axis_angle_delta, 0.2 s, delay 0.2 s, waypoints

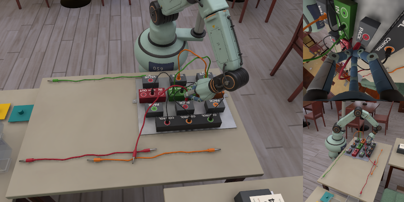R 388 123 136, -38 -49 -78, 92 -23 -31, 0, tips 0 -8 147, 3 3 145, -9 7 147. Base. Camera 1067 -35 884, -65 -1 -76, -3 100 1

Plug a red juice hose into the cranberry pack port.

position: 0.1 0.0 -0.2; rotation: 0.05 -1.00 0.00 2.1; thumb: 0.0 0.7 -0.3; index: -0.5 -0.3 -0.3; middle: 0.8 -0.7 -0.5
base: 0.0 0.1 0.0
